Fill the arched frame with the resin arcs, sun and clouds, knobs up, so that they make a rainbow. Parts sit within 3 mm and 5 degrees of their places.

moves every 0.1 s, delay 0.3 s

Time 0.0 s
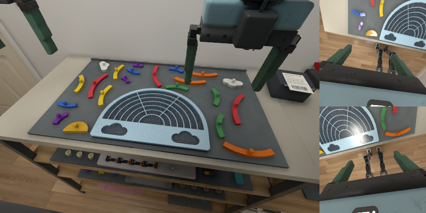C546 R528542304500600499599500485110e597499270 L432534323500600500599500486110e382492266 E509547

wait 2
L498500499500499500500
L495499499500498500500
L491499498501498500500
L487499497501497500500e493501491
L484500496501495500500e493500489
L482500495501494500500e491502487
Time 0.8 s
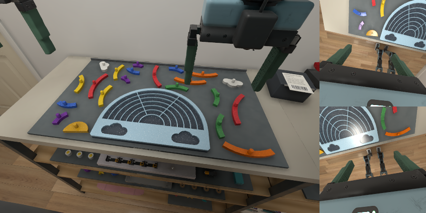C546 R528542304500600499599500485110e597499270 L431534322500600500599500488110e381492265 E509547

L479500493500493500500e489504486
L477501492500493500500e487506485
L475502491501493500500e486508483
L475504489501492499500e485510481
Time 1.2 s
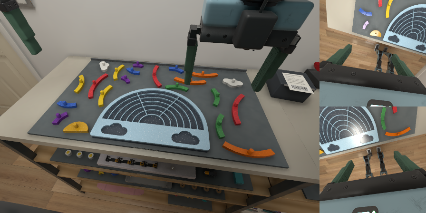C546 R528542304500600499599500485110e597499270 L423534320500600502600500495110e377493260 E509547

L475505488500491498500e485511481
L475507487500492498500e485513482
L476510487499492498500e484517482
L479512486499492497500e484519483
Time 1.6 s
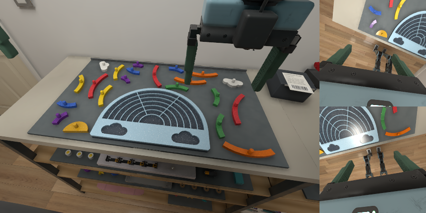C546 R528542304500600499599500485110e597499270 L413535316501600503600498507110e371496253 E509547

L481515486499493496500e484523484
L484517487498494496500e486523486
L488519487498494496500e487526489
L493519488498495495500e488528491
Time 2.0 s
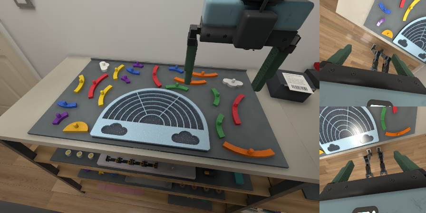C546 R528542304500600499599500485110e597499270 L403540310505600502598494519110e364504245 E509547

L498521490498497495500e490528495
L502522491497499495500e491529498
L506521493497500496500e492530501
L510520494498501496500e495530506
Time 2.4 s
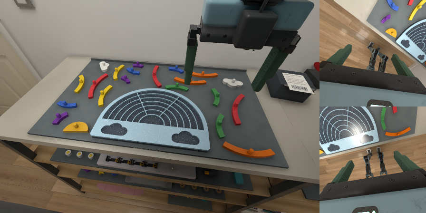C546 R528542304500600499599500485110e597499270 L399548305513599500596488527110e358515240 E509547

L514519495498502496500e497529509
L517518497498503497500e499526513
L520516498498505498500e501525517
L522514499499506499500e503524519
